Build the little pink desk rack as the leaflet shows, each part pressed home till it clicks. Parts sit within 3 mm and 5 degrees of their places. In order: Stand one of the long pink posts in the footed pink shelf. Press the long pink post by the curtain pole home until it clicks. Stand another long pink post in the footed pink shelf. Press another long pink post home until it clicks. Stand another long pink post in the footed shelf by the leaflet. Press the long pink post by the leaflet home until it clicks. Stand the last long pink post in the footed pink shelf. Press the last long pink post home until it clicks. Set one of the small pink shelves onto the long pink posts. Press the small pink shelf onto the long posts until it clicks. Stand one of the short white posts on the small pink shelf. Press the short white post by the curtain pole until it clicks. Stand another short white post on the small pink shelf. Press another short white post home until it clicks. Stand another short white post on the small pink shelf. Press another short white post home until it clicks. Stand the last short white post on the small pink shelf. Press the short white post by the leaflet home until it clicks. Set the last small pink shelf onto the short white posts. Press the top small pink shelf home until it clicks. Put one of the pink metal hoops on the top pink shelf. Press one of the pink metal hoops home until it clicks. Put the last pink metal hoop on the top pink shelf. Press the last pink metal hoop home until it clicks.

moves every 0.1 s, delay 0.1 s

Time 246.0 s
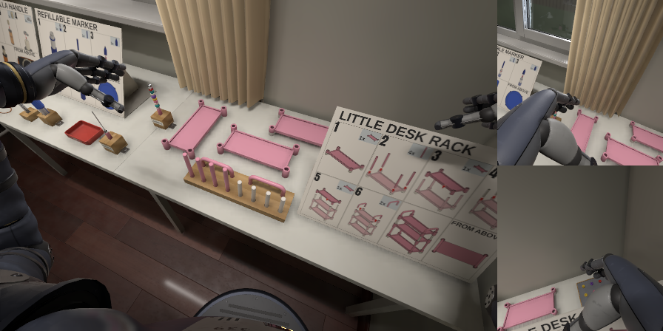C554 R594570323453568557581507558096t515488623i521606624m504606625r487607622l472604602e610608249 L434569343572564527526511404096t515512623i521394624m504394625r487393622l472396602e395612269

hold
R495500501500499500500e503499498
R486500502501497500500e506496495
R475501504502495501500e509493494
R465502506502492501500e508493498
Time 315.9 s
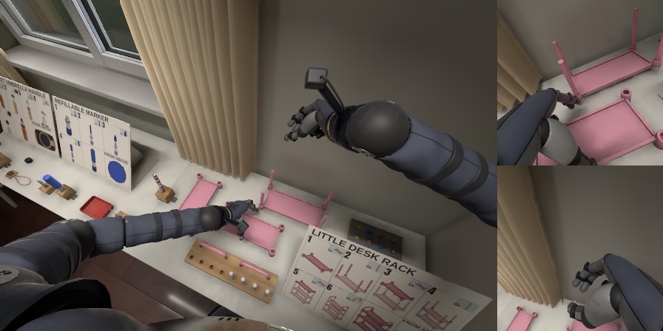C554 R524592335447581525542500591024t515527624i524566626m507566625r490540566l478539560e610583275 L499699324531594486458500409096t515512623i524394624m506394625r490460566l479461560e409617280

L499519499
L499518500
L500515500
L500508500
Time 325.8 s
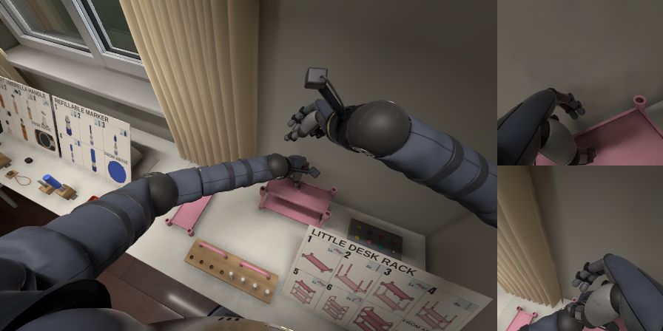C554 R524592335447581525542500591024t515527624i524566626m507566625r490540566l478539560e610583275 L547670353531595492459506409053t515487624i524419625m506418625r490460566l479461559e450607303

L500512500i500499500
L500511500
L500511499
L499515499
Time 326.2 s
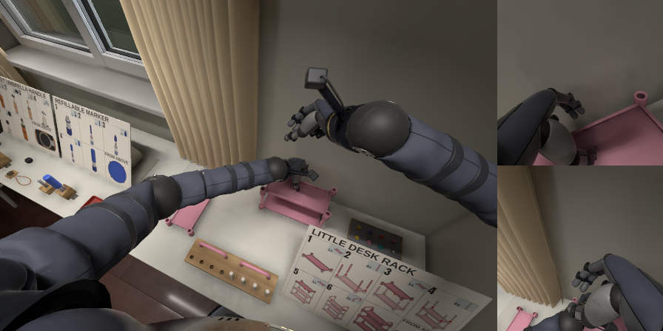C554 R524592335447581525542500591024t515527624i524566626m507566625r490540566l478539560e611583275 L547674354532594492459506409056t515489624i524418625m506418625r490460566l479461560e452608302

L499519499
L499522499t500499501
L500523498
L500523498t499498501
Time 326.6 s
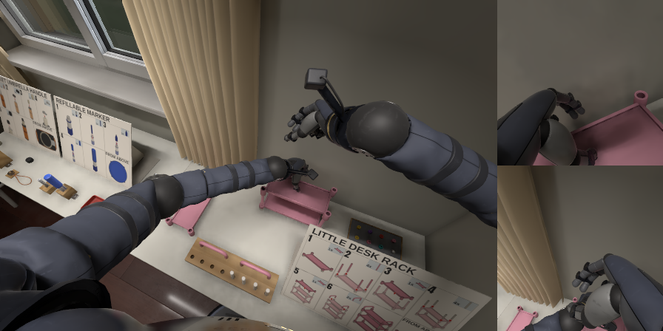C554 R525592335447581525542500591024t515527624i524566626m507566625r490540566l478539560e611584276 L548674355532594490458505409056t516489624i524418625m506418625r490460566l479461559e454608303

Lt498498501
hold
hold
L500513499t498499502
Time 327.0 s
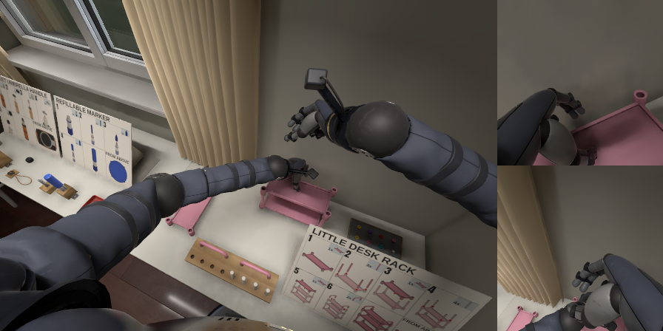C554 R525592335447581525542500591024t515527624i524566626m507566625r490540566l478539560e611584276 L548674355531594489458504409055t516488624i524418625m506418625r490460566l479461560e454607304

L498503499e492505496
L493492499503496497500e482505497
R500501501 L484483498502494495500
R496507493 L469480496502491492500
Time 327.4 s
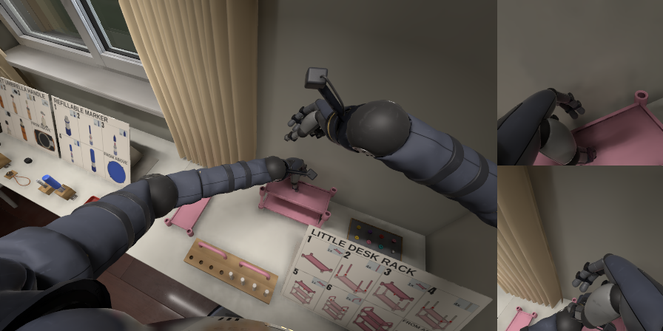C554 R524592335446581524542501591024t515527624i524566626m507566625r490540566l478539560e610583274 L544672353533594491461505408054t514487626i524418625m506418625r490460566l479461560e449608302

R493515486 L456485493501487489500t501501499
R493526481 L450489492500485488500
R492535476501501500500 L450490493499485488500
R492542472e499524483 L451490494499485488500e453509469
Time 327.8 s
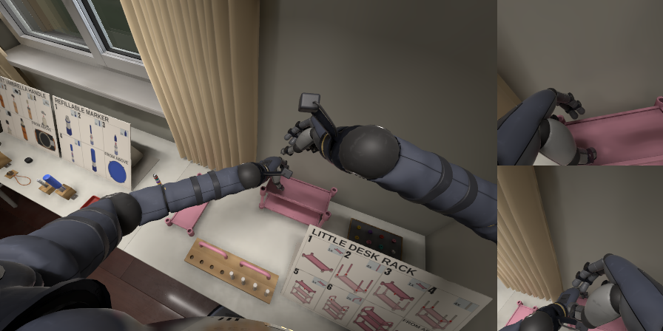C554 R522603328447581525543500590024t515527624i524566626m507566625r490540566l478539560e610590270 L525665351549587501484510402055t515488625i524418625m506418625r490460566l479461560e425615291

R491544470500501500500e498525482 L451490493499485488500
R490545469500501500500e496526480 L450490493499485488500
R488545468500501500500e494527477 L450491493499485488500
R489545469500501500500e494526476 L450490492499485488500
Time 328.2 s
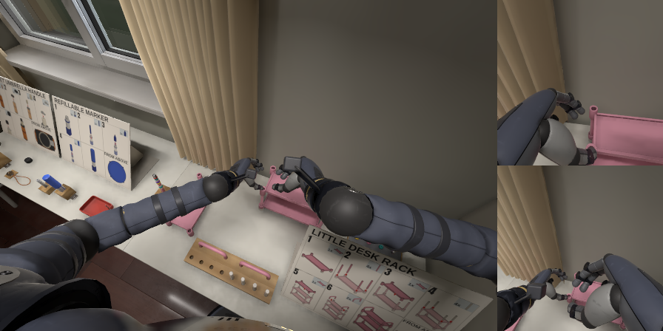C554 R518619316447581526544500590024t515527624i524566626m507566625r490540566l478539560e609598264 L506660349561579511505510401055t515488625i524418625m506418625r490460566l479461560e411617280

R490545469500501501500e493525475 L450490492499485488500
R490545469e493523475 L451491493500485488500
R490545469500501500500e492521474 L453491493500485488500
R490544469e491520474 L456492493499486489500
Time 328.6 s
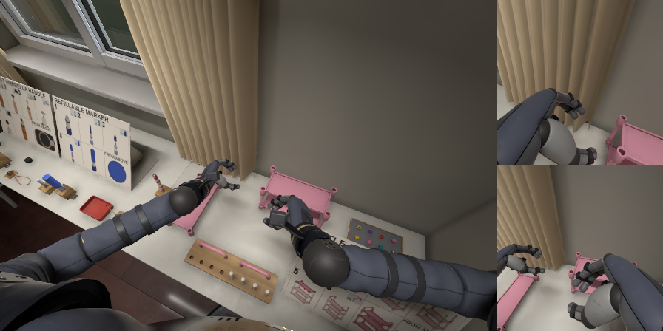C554 R513641301447580527545500589024t515527624i524566626m507566625r490540566l478539560e606611251 L483655346571565527531506405055t515488625i524418625m506418625r490460566l479461560e395616259

R489545468500501500500e490519475 L461493494499488490500
R490545469e490517476 L471495496500491493500
R490545470500501500500e489516477 L481496497500494495500
R490545470500502501500e487515478 L491498499
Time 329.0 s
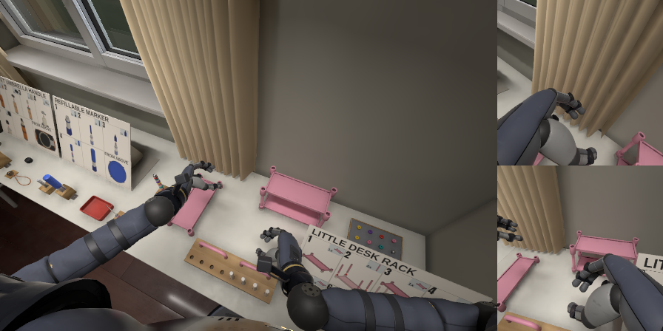C554 R509658290447580528546500589024t515527624i524566626m507566625r490540566l478539560e603617243 L471652344573558536543501410055t515488625i524418625m506418625r490460566l479461560e390614249

R490544469e487514479 L497500500
R491540472e487512482 L499501500500499500500
R492534476e488510485
R495526482500501500500e490507489
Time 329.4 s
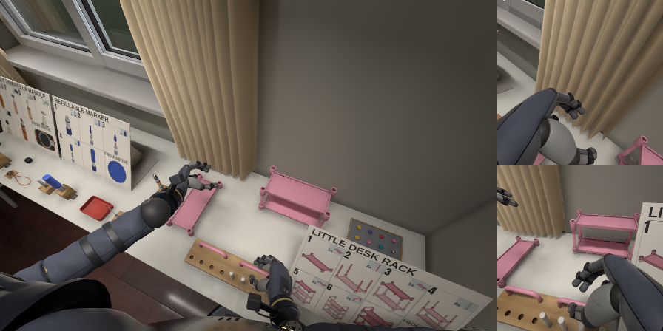C554 R504678276447580529548500588024t515527624i524566626m507566625r490540566l478539560e596624232 L469652344573557537545500411055t515488625i524418625m506418625r490460566l479461560e390614247

R496518487
R498510493
hold
hold
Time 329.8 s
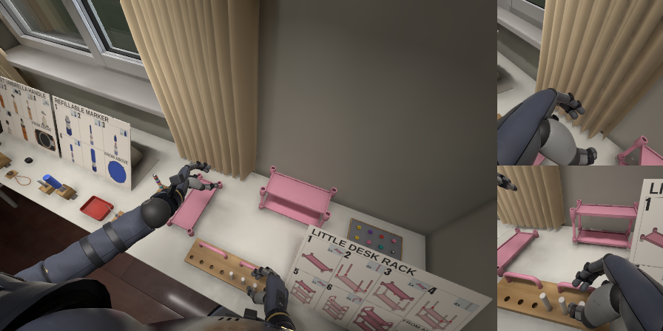C554 R503683272447580529548500587024t515527624i524566626m507566625r490540566l478539560e594626230 L469652344573557537545500411055t515488625i524418625m506418625r490460566l479461560e390614247

hold
R496507502499500499500
R491514504
R488518505
R489518505
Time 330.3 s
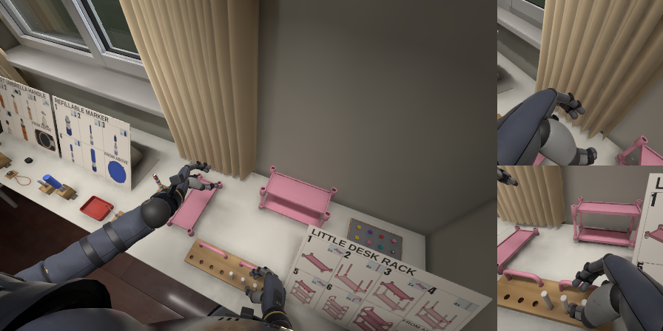C554 R501686273448580529548500587024t515527624i524566626m507566625r490540566l478539560e591627230 L469652344573557537545500411055t515488625i524418625m506418625r490460566l479461560e390614247

R490516505e486505505
R492513504e488504506
R496507503
R499503501
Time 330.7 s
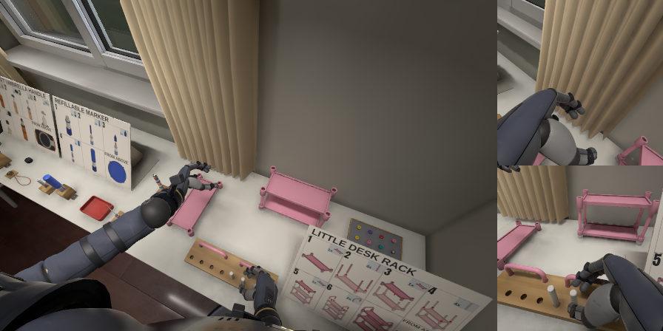C554 R497693275448580529549500587024t515527624i524566626m507566625r490540566l478539560e585629232 L469652344573557537545500411055t515488625i524418625m506418625r490460566l479461560e390614247

R500500500
Rt500504500i499495500m500496500
Rt500505500i499494500m500495500
Rt500505500i500494500m500495500
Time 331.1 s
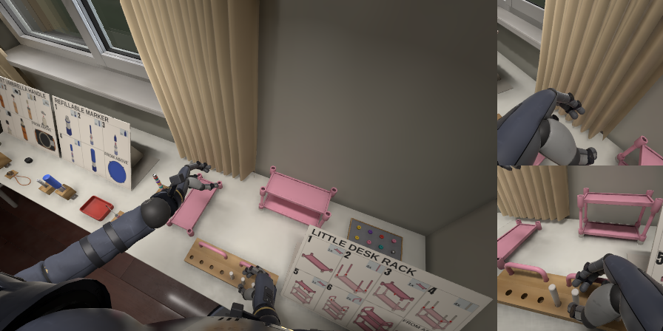C554 R496693275448580529548500587022t515528624i524566626m507565625r490540566l478539560e584630232 L469652344573557537545500411055t515488625i524418625m506418625r490460566l479461560e390614247

Rt500505500i500494500m500495500
Rt500505500i500494500m500495500
Rt500505500i500494500m500495500
Rt499500500i500498500m500495500
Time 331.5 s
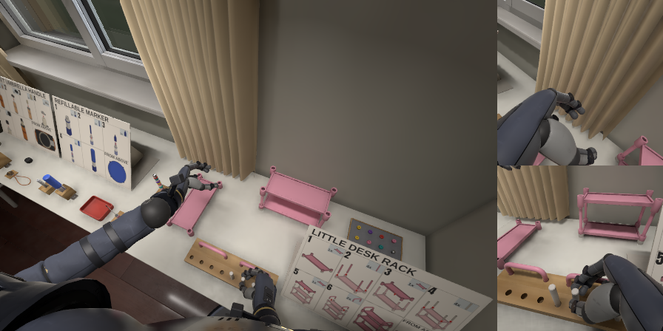C554 R496693275448580529548500587008t515534625i524557626m507558625r490540566l478539560e585630232 L469652344573557537545500411055t515488625i524418625m506418625r490460566l479461560e390614247

Ri500499499m500495500
Rt500503499i499497499m500497500
Rt501509498i499495499m499499499r500500499l501500499
Rt501514496i499493498m499498498r500500497l501500497
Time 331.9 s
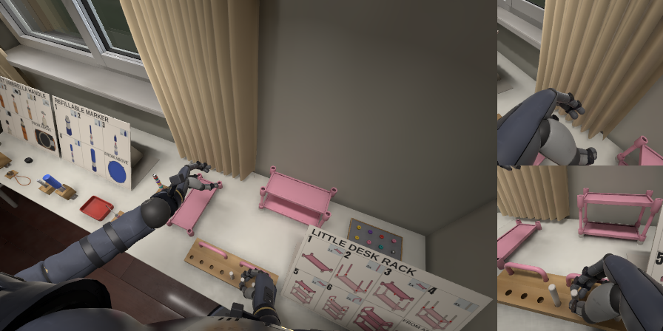C554 R496693275448580529548500587007t515533625i524556626m507554626r490540566l478539560e585630232 L469652344573557537545500411055t515488625i524418625m506418625r490460566l479461560e390614247

Rm499497498
Rt501511497m500495498r500500497l501500497
Rt502511497i498493498r500500497l501501497
Rm500495497
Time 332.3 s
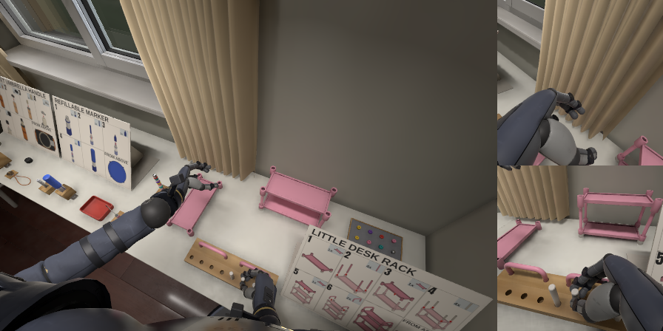C554 R496693275448580529548500587005t514536624i525556626m506555626r490540563l479539557e585630232 L469652344573557537545500411055t515488625i524418625m506418625r490460566l479461560e390614247

Rm499494497r500500497l500500498
Ri498492497r500501497l500500498
R500499500t502512496l500500498
R500491500t503512496r500501497l500501498
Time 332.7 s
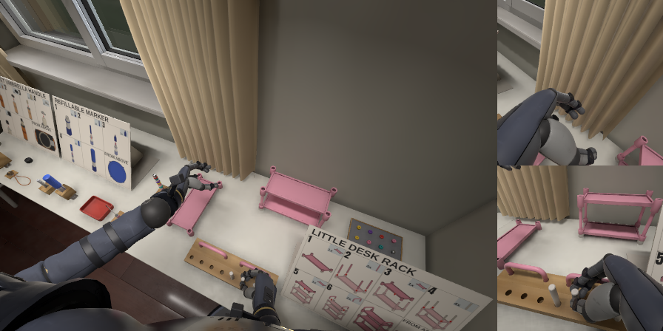C554 R496693275448580529548500587005t514536625i524556626m506555626r490540560l479539554e585630232 L469652344573557537545500411055t515488625i524418625m506418625r490460566l479461560e390614247

R500482500m500494497
R500474500t503513496i498492497r500501498l500501499
R500468500500501499500l500501499e506497503
R499461500500502499500r500501499e504498504
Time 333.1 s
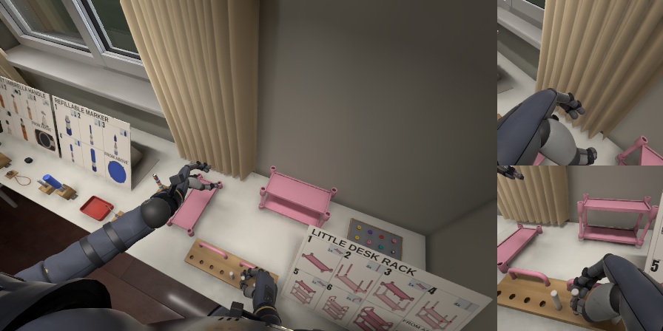C554 R497687275448580529549500587005t514536624i524556626m506555626r490541557l479540552e587629232 L469652344573557537545500411055t515488625i524418625m506418625r490460566l479461560e390614247

R499456500500503499500t503514496i498491497m500493497r499502499l500501499e501499502
R500451501500503498500m500493496e498500502
R500449504499504498500e494502505
R502451513499505498500e491502510
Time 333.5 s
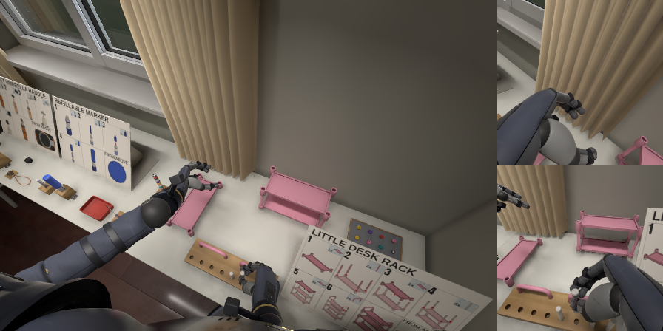C554 R497668275451582530552500586004t514536625i524556626m507555626r490543556l478542551e587628233 L469652344573557537545500411055t515488625i524418625m506418625r490460566l479461560e390614247

R505457524500505498500e490501516
R510470536500505498500e495497521 L500500501
R513483545499504498500e499494524
R514492550499504498500e502492524
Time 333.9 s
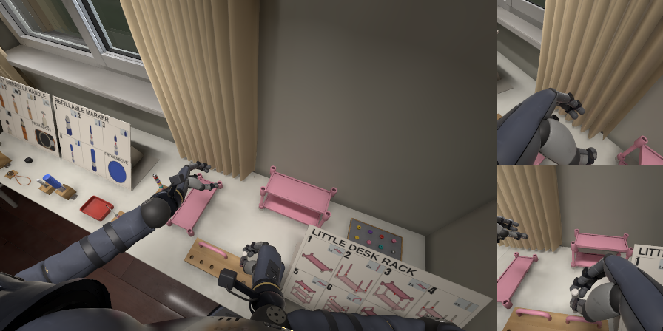C554 R499650285455583533558499582005t514536625i524555626m507555625r490543556l478542551e584628239 L469652344573557537545500411055t515488625i524418625m506418625r490460566l479461560e390614247

R515498551500504498500e502491523
R515500551500504498500e503491522
R515500551499504498500e501490522
R514499551499504498500t504514495m499492496e500490522
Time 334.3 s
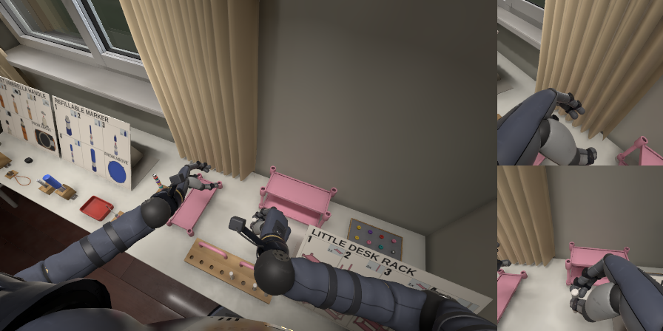C554 R506648307460585534562498578005t514536625i524555626m507555625r490543556l478542551e585625249 L469652344573557537545500411055t515488625i524418625m506418625r490460566l479461560e390614247

R515499551500504498500e499490522
R515499551500504498500e498490522
R515499551499504499500e496489522
R515500550499504499500e494488522
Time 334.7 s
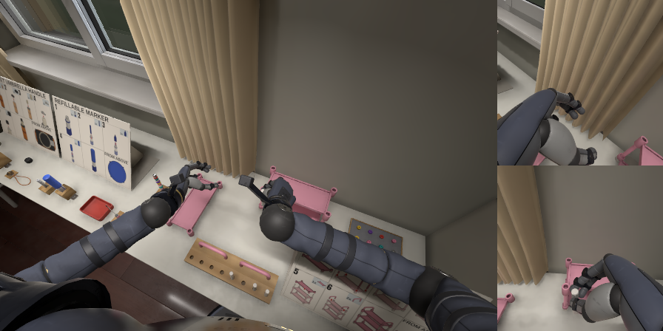C554 R512648329465587535567497575004t515536624i524555626m507555625r490543556l478542551e585620259 L469652344573557537545500411055t515488625i524418625m506418625r490460566l479461560e390614247

R515500550500504498500e492488522
R515500550500504498500e490488523
R514499549499504498500e489487523
R513500545499503498500e488487521
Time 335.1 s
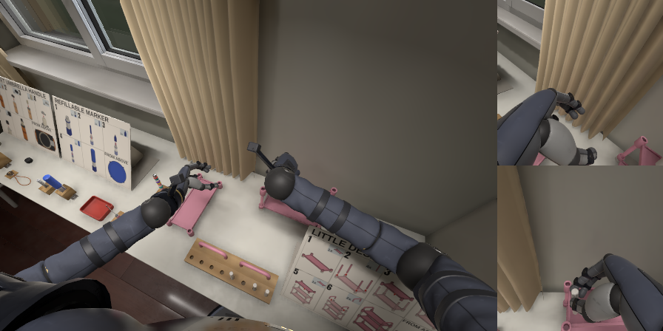C554 R519648351468588536571496571004t515536624i524555626m507555625r490543556l478542551e581615269 L469652344573557537545500411055t515488625i524418625m506418625r490460566l479461560e390614247

R511502538500503499500e488489517
R507508523
R503512509
R500510501
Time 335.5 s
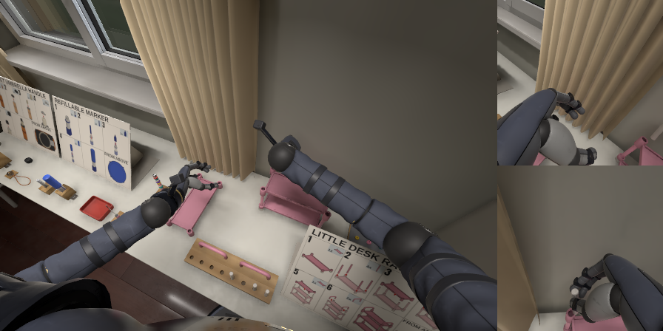C554 R523650367471589536574496568004t515536624i524555626m507555625r490543556l478542551e577611276 L469652344573557537545500411055t515488625i524418625m506418625r490460566l479461560e390614247

R500504499
R500500499500500499500
hold
hold
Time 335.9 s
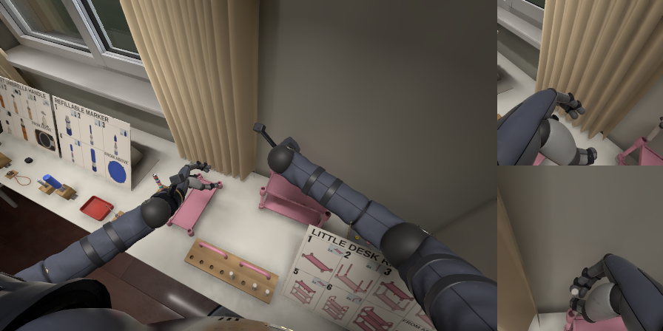C554 R523652368472589536574496568004t515536624i524555626m507555625r490543556l478542551e576611276 L469652344573557537545500411055t515488625i524418625m506418625r490460566l479461560e390614247

R501501499502500502500
R501501498503500504500
R502502497504500505500
R501503498506500506500
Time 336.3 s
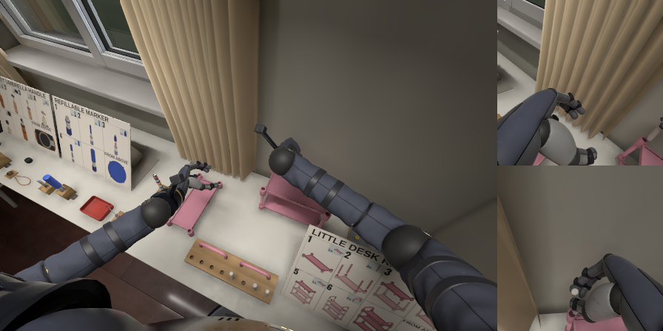C554 R524653368470587538574496568004t515536624i524555626m507555625r490543556l478542551e577612274 L469652344573557537545500411055t515488625i524418625m506418625r490460566l479461560e390614247

R501504498505500505500
R501502498503500503500
R501500499502500502500
hold
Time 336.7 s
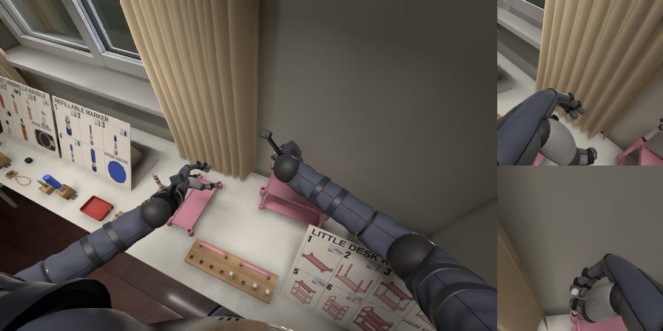C554 R524653367464582544574496567004t515536624i524555626m507555625r490543556l478542551e579614271 L469652344573557537545500411055t515488625i524418625m506418625r490460566l479461560e390614247

hold
R500500500
hold
R500503500
R500505500
R500507500
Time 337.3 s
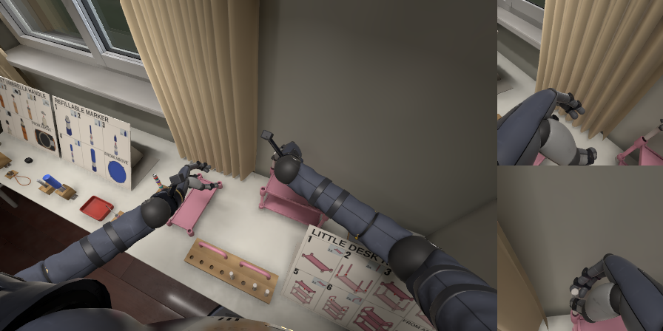C554 R524654367463582545574497567004t515536624i524555626m507555625r490543556l478542551e579615270 L469652344573557537545500411055t515488625i524418625m506418625r490460566l479461560e390614247

R500507500t505514496
R499507500
R499507500
R500505500
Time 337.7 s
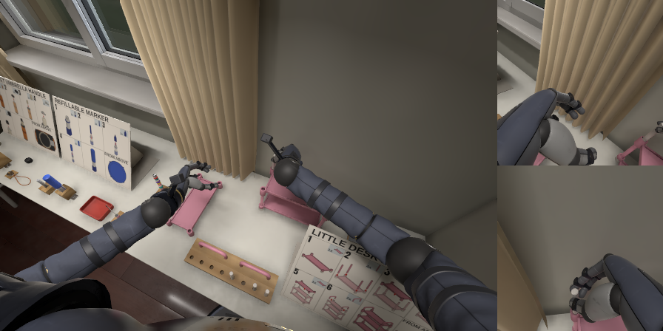C554 R524657367463582545574497567005t516536625i524556626m507555625r490543556l478542551e578615270 L469652344573557537545500411055t515488625i524418625m506418625r490460566l479461560e390614247

hold
R500500499
hold
Rt502511497i498493497m499494497
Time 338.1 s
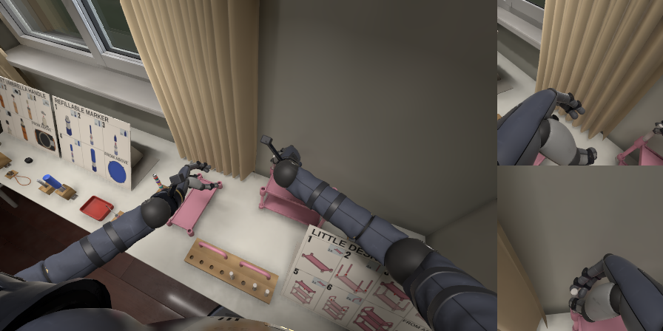C554 R524658367463582545574497567005t516535625i524556626m507555625r490543556l478542551e578616270 L469652344573557537545500411055t515488625i524418625m506418625r490460566l479461560e390614247

R500500500t501504499i499498499m500498499
Rt500499500i500501500m500501500
Rt500498500i500502500m500503500
Rt500497500i500503500m500504500
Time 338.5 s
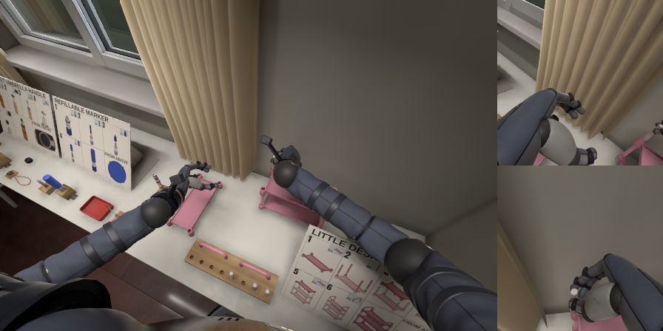C554 R524658367463582545574497567007t516534625i524557626m507555625r490543556l478542551e578616270 L469652344573557537545500411055t515488625i524418625m506418625r490460566l479461560e390614247

Rt500496500i500504500m500505500
Rt500492499i500510499m500509500r500498504l500498504
Rt500495499i500508499m500508500r500499504l500499503
Ri500505499r500498507l501498506
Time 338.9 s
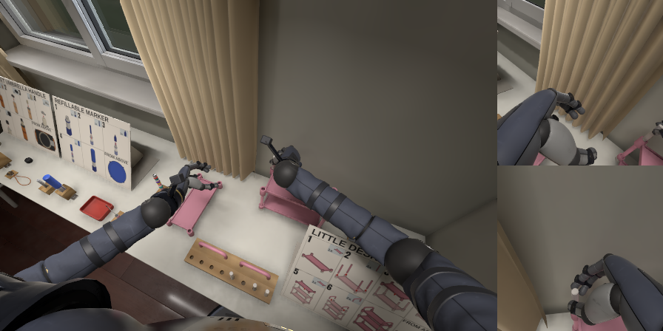C554 R524658367463582545574497567020t516528625i524564626m507563625r490542558l478541553e578616270 L469652344573557537545500411055t515488625i524418625m506418625r490460566l479461560e390614247

Rt499500500r500500504l501499503
Rr500500503
Rr500500502l500500502
Rr500500502
Rr500500502
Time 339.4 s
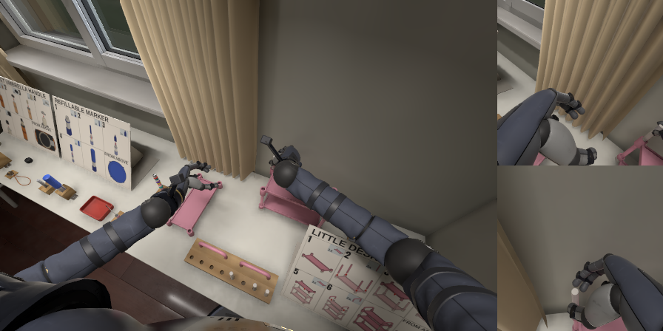C554 R524658367463582545574497567025t515527624i524567625m507566625r490541564l478539558e578616270 L469652344573557537545500411055t515488625i524418625m506418625r490460566l479461560e390614247

R500499500499501500500l501500502
R500496500498503499500r500499501e498496505
R500493501496505499500
R499490501493507500500r500499501
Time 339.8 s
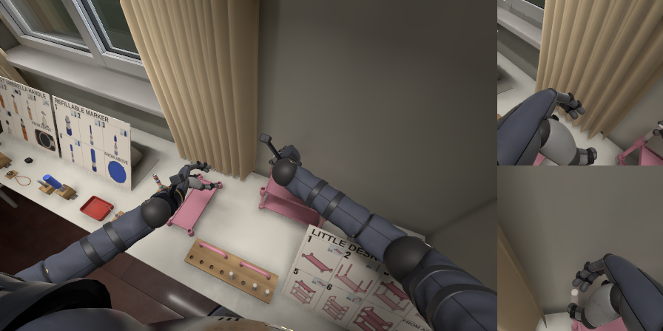C554 R524657367465583543577498564025t515527624i524567625m507566625r490540566l479539560e577615271 L469652344573557537545500411055t515488625i524418625m506418625r490460566l479461560e390614247

R499487501491510500500
R500485501490512500500
R502486502489513500500
R505491504488513500500
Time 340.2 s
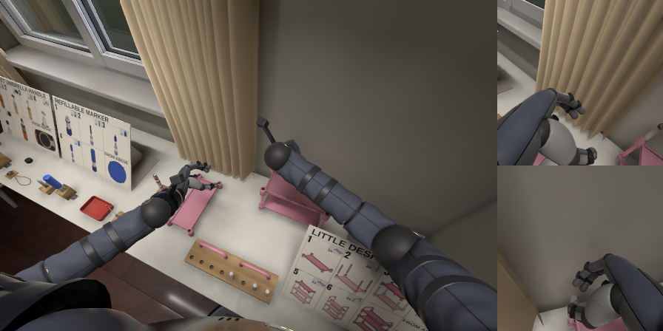C554 R524652367472589536586507550025t515527624i524567625m507566625r490540566l479539560e570612277 L469652344573557537545500411055t515488625i524418625m506418625r490460566l479461560e390614247

R507495505488513499500
R507498504490511499500
R506500504492509500500
R505505503495506500500
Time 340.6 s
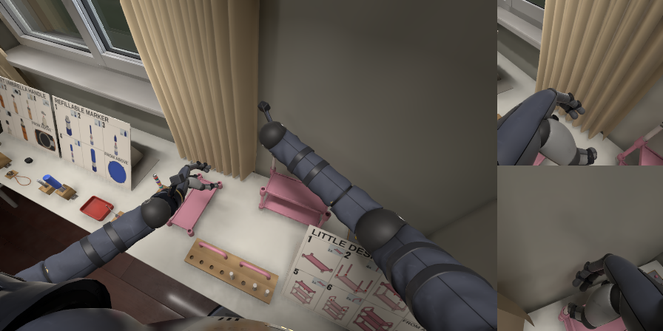C554 R527651369477594526593513534025t515527624i524567625m507566625r490540566l479539560e563607282 L469652344573557537545500411055t515488625i524418625m506418625r490460566l479461560e390614247

R503509501
R501510500499501500500
R501509500
R500510500
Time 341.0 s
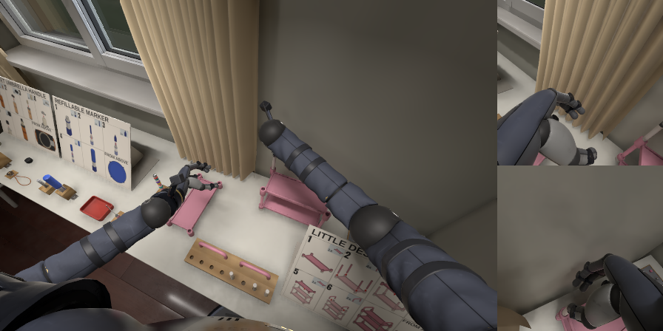C554 R528654370478594525594514531025t515527624i524567625m507566625r490540566l479539560e561607283 L469652344573557537545500411055t515488625i524418625m506418625r490460566l479461560e390614247

R501513499500500499500
hold
Rt498500500
Rt497500500
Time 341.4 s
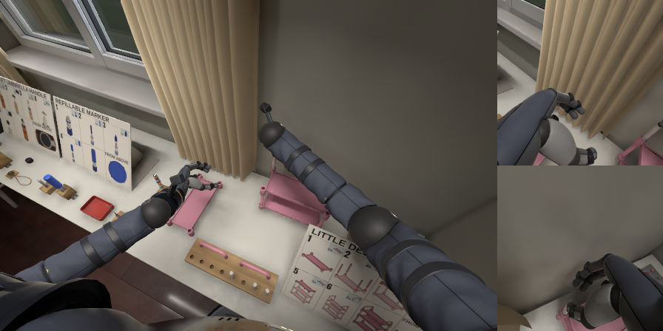C554 R528655370478594526594514531024t517527624i524567625m507566625r490540566l479539560e561607284 L469652344573557537545500411055t515488625i524418625m506418625r490460566l479461560e390614248

hold
R501508500t496500500
R501500500t496500501e503498502
R500492498t496500501
R497491488501496500500
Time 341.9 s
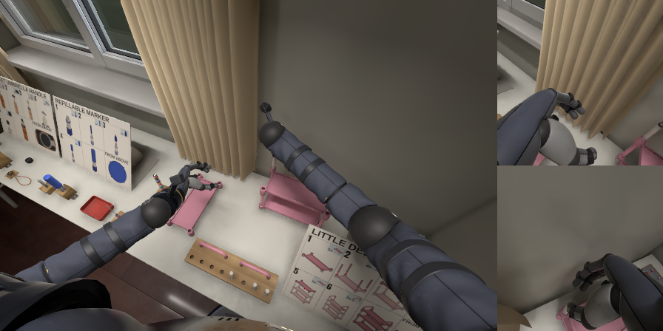C554 R528654369478594525594514531025t514526625i524567625m507566625r490540566l479539560e562607284 L469652344573557537545500411055t515488625i524418625m506418625r490460566l479461560e390614247

R491495475503490501500t500501500
R488506461504486501500t501500499
R485513455504483502500i500499500e528522469
R483518453504482503500t502500500e528519468
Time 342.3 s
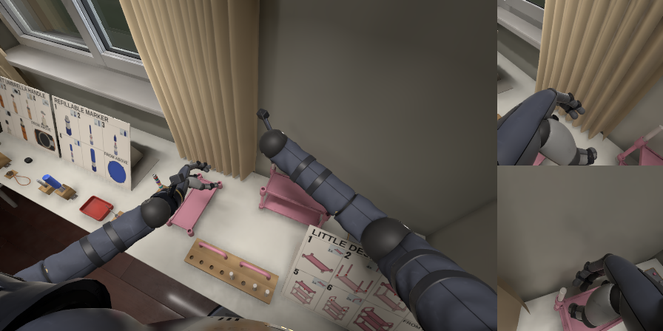C554 R524653360474593525589513543024t513528625i524567625m507566625r490540566l479539560e568612276 L469652344573557537545500411055t515488625i524418625m506418625r490460566l479461560e390614247

R483519453504482503500t501500500e527516467
R483519452504482502500e525514467
R484518452504482502500e523511469
R484517452504482503500e522509470
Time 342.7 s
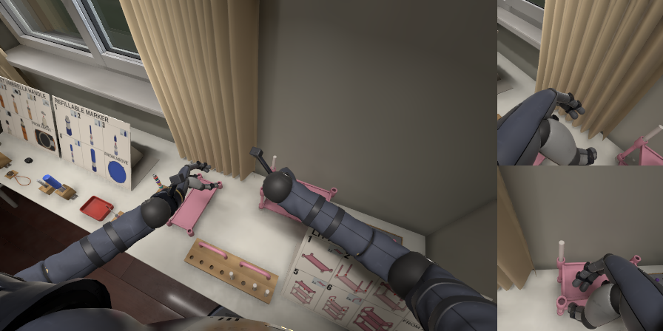C554 R517661339464591523574513566024t515528624i524566625m507566625r490540566l479539560e580620262 L469652344573557537545500411055t515488625i524418625m506418625r490460566l479461560e390614247

R483518453504482503500e521506471
R483518453504482503500e519504473
R483518453504482503500e517503474
R483518453504482502500e515502476
